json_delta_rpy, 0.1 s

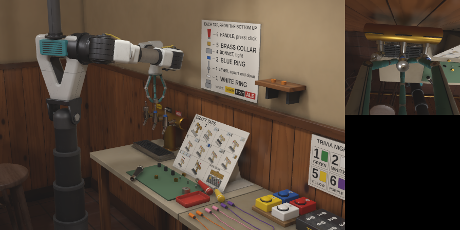R 654 -119 306, 0 0 -100, -85 -53 0, 32, tips 0 -21 199, 20 11 199, -20 12 199. Base. Camera -1595 -1310 882, 87 42 -25, 43 -90 0

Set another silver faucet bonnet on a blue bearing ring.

{"arm": {"position": {"x": -0.1, "y": 0.7, "z": -12.9}, "grip": 0.10}}
